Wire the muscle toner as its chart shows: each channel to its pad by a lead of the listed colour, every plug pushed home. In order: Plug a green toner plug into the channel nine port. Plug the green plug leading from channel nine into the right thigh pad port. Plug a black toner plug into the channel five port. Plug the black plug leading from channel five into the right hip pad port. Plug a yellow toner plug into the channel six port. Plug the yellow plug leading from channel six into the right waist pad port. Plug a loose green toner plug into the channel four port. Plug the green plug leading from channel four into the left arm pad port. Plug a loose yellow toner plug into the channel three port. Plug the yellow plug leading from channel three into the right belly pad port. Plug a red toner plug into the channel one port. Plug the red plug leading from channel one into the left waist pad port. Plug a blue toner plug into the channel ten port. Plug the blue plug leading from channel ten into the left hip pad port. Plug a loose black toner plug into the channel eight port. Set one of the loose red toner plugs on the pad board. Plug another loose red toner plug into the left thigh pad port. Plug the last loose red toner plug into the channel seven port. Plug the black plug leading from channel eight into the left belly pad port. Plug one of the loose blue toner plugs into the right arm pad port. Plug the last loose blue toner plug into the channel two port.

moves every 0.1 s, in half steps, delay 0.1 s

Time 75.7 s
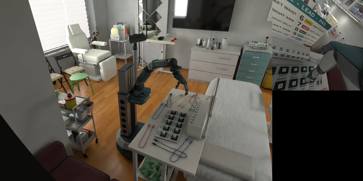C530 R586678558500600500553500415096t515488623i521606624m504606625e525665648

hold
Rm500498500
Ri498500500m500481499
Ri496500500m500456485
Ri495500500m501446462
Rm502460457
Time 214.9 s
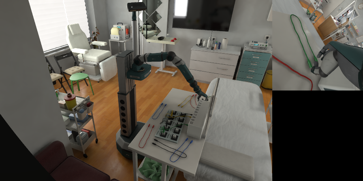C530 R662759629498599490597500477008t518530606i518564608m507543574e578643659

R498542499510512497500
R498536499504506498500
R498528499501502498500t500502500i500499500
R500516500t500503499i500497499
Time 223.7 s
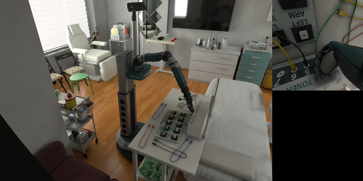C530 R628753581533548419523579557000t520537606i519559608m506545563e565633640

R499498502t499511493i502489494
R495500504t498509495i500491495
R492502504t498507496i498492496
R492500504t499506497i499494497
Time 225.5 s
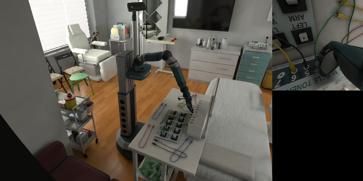C530 R625752584534548419523579557007t517532607i518564608m506545563e564629641

R473436537500498500500t500498500m500498507
R480408530m500498507
R507392520503508492500m500500506
R540396517509520482500m500501504
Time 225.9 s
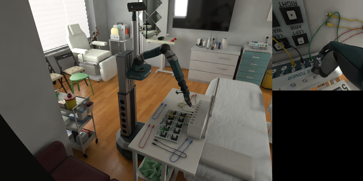C530 R622734591534548419525578557008t517530607i518564608m506543571e559613647

R575432526514534468500m500501503
R600474536520542455500
R614496544527544450500
R614500552531542448500
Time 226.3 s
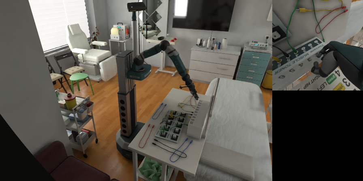C530 R641725598525551418561557555009t517530607i518564608m506544574e563613653

R611500562535540446500
R607506567538536449500
R599532565537530453500
R582562558535524459500
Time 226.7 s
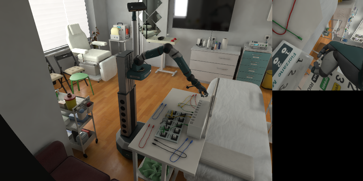C530 R663728610525564427589516544009t517530607i518564608m506544574e571623658

R552592541523514472500
R525610521509504487500
R507606510
R501594506
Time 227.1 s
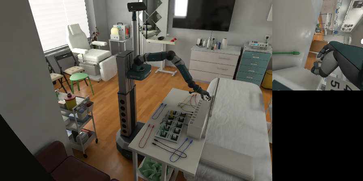C530 R670749615528568432592500538009t517530607i518564608m506544574e578642658

R499572504
R500550503
R500526503
hold
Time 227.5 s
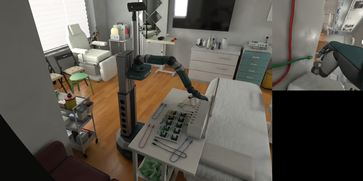C530 R670760615528568432592500539009t517530607i518564608m506544574e579652657

hold
hold
R496514502
R492526504
R495532504
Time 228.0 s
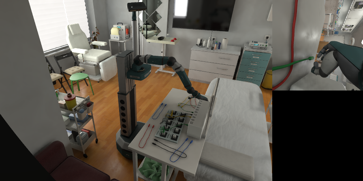C530 R670762616529568432592500539009t517530607i518564608m506544574e579654658

R499528502
R500516500
Rt501500500
Rt501505500i500495500
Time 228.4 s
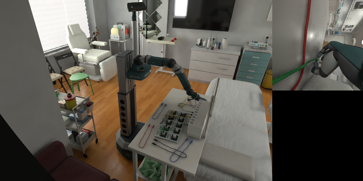C530 R670766616529567432592500539009t516530606i518564608m506544574e580658658

hold
Rt501500500
Rt501499499i500499499
Rt501501498i501498498m500500498
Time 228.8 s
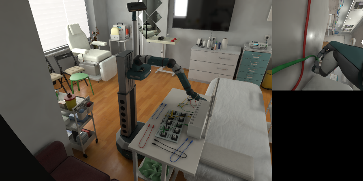C530 R670766616529567432592500539005t517532606i518562608m506544574e580658658

Rt501505498i501495498m500500497
Rm500500497
Rm500500497
R498502499t501503499i501496499m500500497
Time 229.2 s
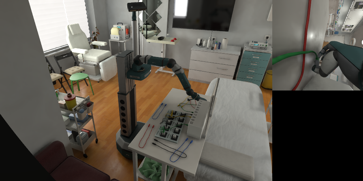C530 R670766616529568432592500539001t518535605i518560607m506544571e580658658

R498488499m500500497
R498472499t500503499i501495498m500500497
R500460497i500496499m500500497
R498460499t499501500i500498499m500500497
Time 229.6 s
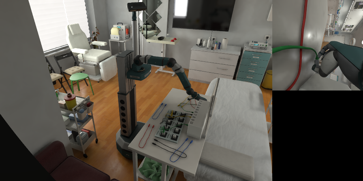C530 R669763616529568432592500539001t518535605i519559607m506544567e579653658

R498474499i500498499m500501498
Rm500501500
Rm500500501
Rm500500502
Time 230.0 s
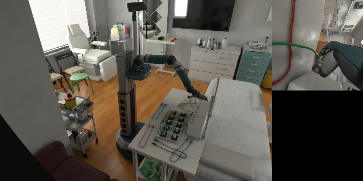C530 R669758616529568432592500539001t517535605i518559607m506544566e579650658

hold
hold
R484484511510506497500t501504499i501496498
R465464527520512493500t501505499i501495498m500500498
R445442541530518490500t500505498i501494497
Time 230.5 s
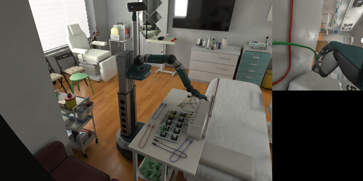C530 R666755619528571436594495535001t518536606i518559607m506544566e578643658

R429430549537524487500t500506497i501493496m500500497
R420422555543528485500t500508496i501491495
R418420551545530486500t501509496i502490495
R431428516542532486500t501510495i502489494
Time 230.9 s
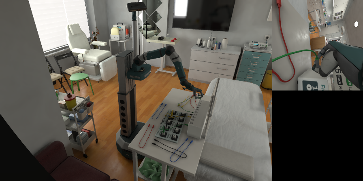C530 R650739631526585454597477512001t518536606i518559608m507544563e571620662

R449444475539536487500t501512494i502488493m500501499
R456470445541544485500
R455490432545548483500i503487493
R452500427545552479500t501511495i503489494
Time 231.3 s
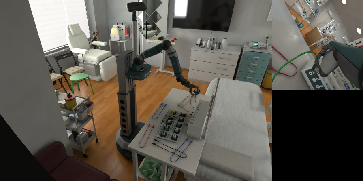C530 R639732623525593474591468474001t518536606i519558608m506545562e564612658

R449500428544552478500t501509495i502490494
R445502430544552478500t501507496i498492494
R444500431542552476500t501506497i498493495
R441502434542552474500t501508497i500492495
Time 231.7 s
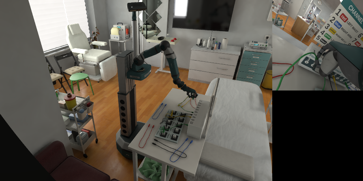C530 R629732610535593494567470432001t517535606i519558608m506545562e559612649

R440502436540552472500t501509496i501491495
R438502436539552471500t502511495i502490494
R435502440539552471500t502512494i502488493
R434502444538552469500t501511495i502490494
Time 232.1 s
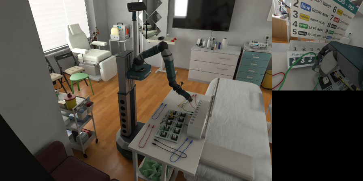C530 R617732597554584503530484406001t518536606i519558608m506545562e554612642

R436506448535550469500t501512494i502488493
R448528456529542474500t501511494i502490494
R459550468520530480500t501511494i500488493
R479562482510516490500t501510494i499489493
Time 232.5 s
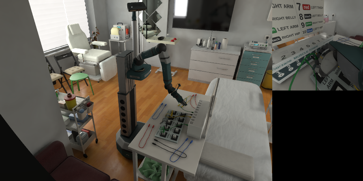C530 R607737589571571501499503400001t517536606i519558608m506545562e551617635

R490560493t501507496i501493495
R496552499t501505497i501494496
R497540500
R498522499
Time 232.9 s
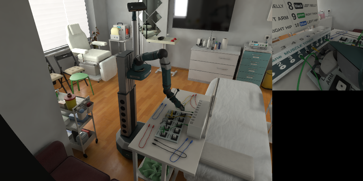C530 R606748588572570501496505400001t518535606i518558608m506545562e554627631

R498508499i501495497
hold
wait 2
R501502498
R501506498
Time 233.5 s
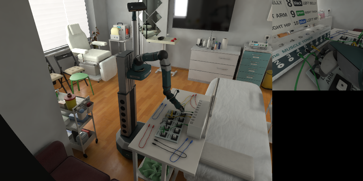C530 R605749588571570500496504400001t518535606i518558608m506545562e554628630

R501506498
R501506498
R500504500
R500504500
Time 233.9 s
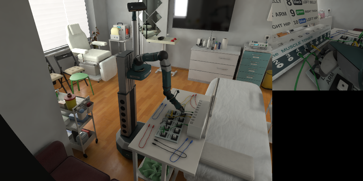C530 R606751587571570500496504400001t518535606i518558608m506545562e554629630

R500506500
R500508500
R499508502498500496500
R496508502496500495500
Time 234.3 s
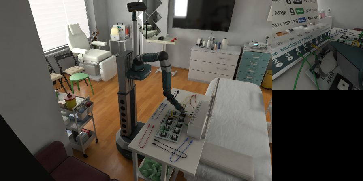C530 R606752587572570500496504400001t518535606i518558607m506545562e555631629

R496506502498500496500t500507497i501493497
R499504502t500509496i501492496
R500504500500500500500t500510495i502491495
Rt500511494i502490494
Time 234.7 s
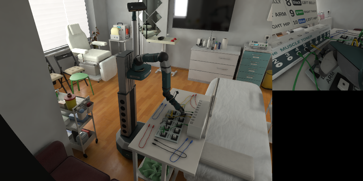C530 R605752588573568499496502400001t518535606i518558607m506545562e555632629

Rt500513493i502488493
R499510502
R499514502t500510495i502491495
R500510503t500503499i501497499
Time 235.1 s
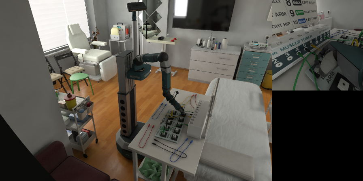C530 R605753588573568499496502400001t518535606i518558607m506545562e555633629

R500504503500500500500t500499500i500501500
R502506501497500498500t500496501i499503500
R503508500495500496500t500494501i499505500
R504506498
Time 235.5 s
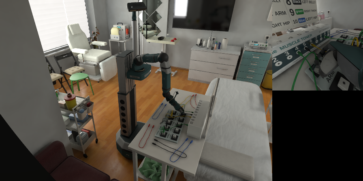C530 R605754588574567498496501400005t518533607i518560607m506545562e556635629

Rt500498499i500503500m500499505
Ri500502500m500499506
Rt499500499m500500506
Rt499500500m500500506
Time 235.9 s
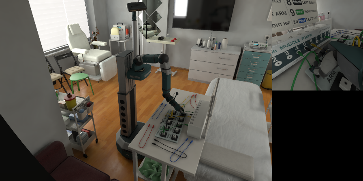C530 R606755587574567497496500400009t518530606i518564607m506544567e556635629

Rm500499505
Rm500499504
hold
R502498501t500505500i500495500
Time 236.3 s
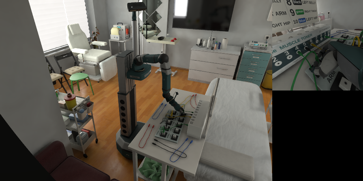C530 R606755587574567497496500400009t518530606i518565607m506543574e556635628

hold
Ri500495500
Rt500501500i501495500
Rt500496500i501495500
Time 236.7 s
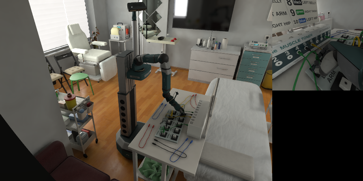C530 R606754588574567498496500400002t518534606i518559608m507543574e556635629

Rt500501499i500497499
Rt501511495i502490494m500500498
Rt502519491i503485490m500500497
Rt503520489i504483488m500500497
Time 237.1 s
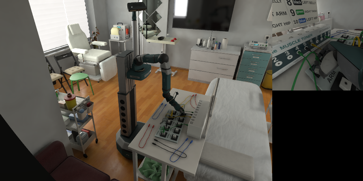C530 R606754588574567498496500400001t518534606i519557608m507544572e556635629

R499506502t502518490i503483489m500500497
R498514503500500500500t502514493i503487492m500500497
R498520506t501510495i502490495m500500497
R498524506t501512494i503488493m500500497
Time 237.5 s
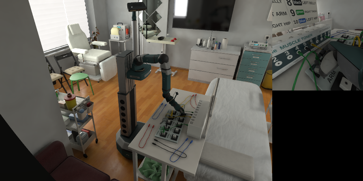C530 R606755588575566497497500400000t519535606i518557608m507544568e556636628

R498522506t500513493i503486491m500500497
Rt500514493i502484491m500500497
Rt500516492i502483489m500500497
Rt501517491i503481488m500501498
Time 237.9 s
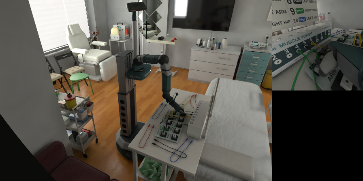C530 R606757588575566497497499400000t519537605i519557608m507544564e556637628

hold
R496512505502500501500m500501499
hold
R496510505
hold
R498514506
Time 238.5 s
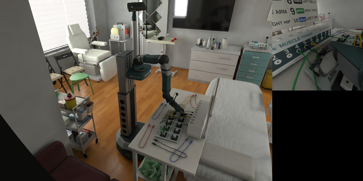C530 R606757588575566497497499400000t519537605i519557608m507545563e556637628

R498516506
R498518506
hold
R496512505
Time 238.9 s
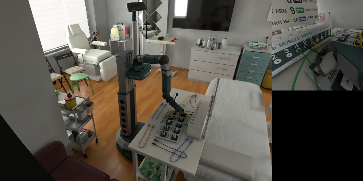C530 R607758588575566497497499400000t520537604i519557608m507545563e557638628

hold
hold
R499502502500500500500t500513493i503484490
R500498500t499510496i502487493
R500494500t500507497i502490494
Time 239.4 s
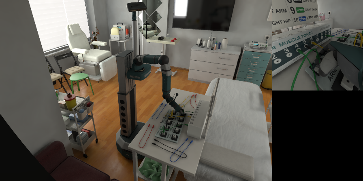C530 R607757588575566497497499400000t519537605i520557608m507545563e556638628

R501492498t499506497i500491495
R501492498t500506498i499492496
R501492498t501503499i500495497
Rt501502500i500496498m500500501
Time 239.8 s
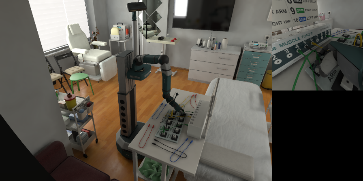C530 R607756588575566497497499400001t517535606i519557609m507545563e556637628

Rm500499503
Rm500499504
hold
hold
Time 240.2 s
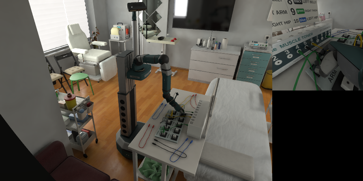C530 R607756588575566497497499400001t517534607i518557609m507544566e556637628

R499502502t501505498i501494497m500500501
R499506502t501507497i501492496m500500499
R499508502t501508497m500501498
R499510502500500500500m500500497
Rt501509496i502492495m500501498
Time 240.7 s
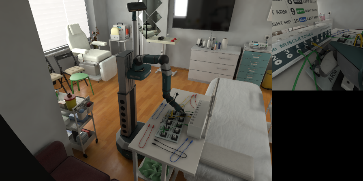C530 R607757588575566497497499400000t518535606i518556608m507544565e557638628

Rt501510495i502490494m500501498
Rt501511495i502489494
Rt501512494i502488493
Rt501513493i503487492
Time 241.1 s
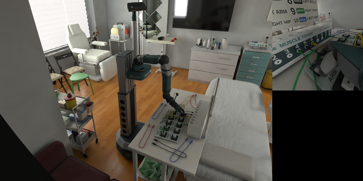C530 R607757588575566497497499400000t518536606i519555608m507545563e557638628

Rt501514493
hold
R499504502t501509496i502492495m500499502
R497502500t500500499i500502498m500498507
R497500500t500494502i499508500m500500508
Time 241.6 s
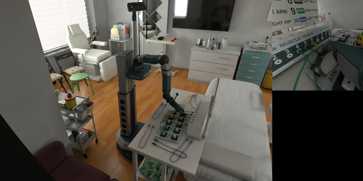C530 R607757588575566497497499400000t518536605i519555608m507545564e557638628

R494496501t499493502i498509500m500500506
R482478501501504498500t499494503i498508501m499500505
R469458502t499498500i499503501
R466430502500504500500m500500502
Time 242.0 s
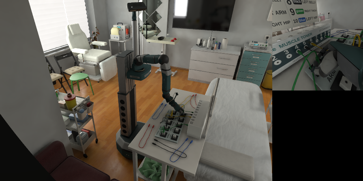C530 R604754588575566496495499400011t517529608i517565608m506544573e554633628

R473412503t500501499i500499500
R498408513498496506500
R526420532496484512500
R559450561491468523500
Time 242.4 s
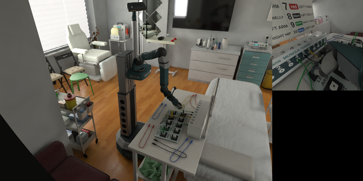C530 R601736590573568496497498400010t517529607i517565608m506544574e549615635

R583482586487454531500
R591496599485448534500
R588498607483446533500
R582498615482444531500
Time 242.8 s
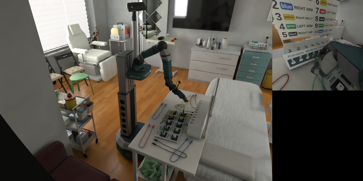C530 R617732608555583510530491405010t517529607i517565608m506544574e555609647

R578498620480444530500
R571498622480442527500
R565498627480442527500
R559500633479442525500
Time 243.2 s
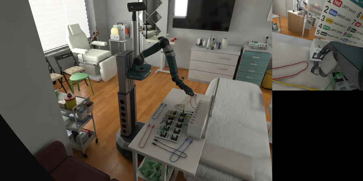C530 R631732632530594514568489427010t517529607i517565608m506544574e561606661

R553500634479440525500
R548500637478438523500
R537504635479440519500
R527534612484452515500
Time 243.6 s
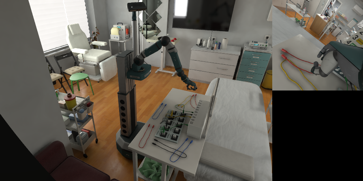C530 R640732659508599507594495465010t517530607i517565608m506544574e565606674

R518566583489466512500
R510584547494482505500
R503582520
R501566506
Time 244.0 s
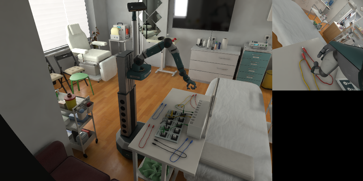C530 R643746673500600500599500486010t517530607i517565608m506544574e574617679

R500548503500500500500
R500524503
R499508502
hold
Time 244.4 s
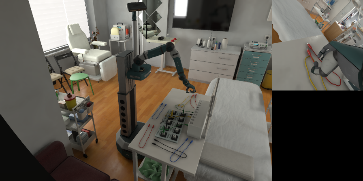C530 R643755673500600500599500487010t517530607i517565608m506544574e577622678

hold
hold
Rt504502501i500502501m500500501
Rt524514502i498515509m499502517
Rt542531495i502550506m497527545
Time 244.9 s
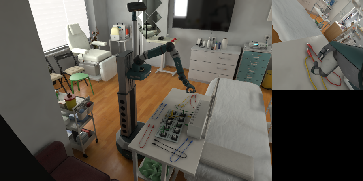C530 R643755673500600500599500486009t520531608i517566609m506544575e577622678

Rt542547481i504564494m497579544
Rt521554470i509556481m499598513
Rt498546469i509529482m501579480
Rt487527482i506512489
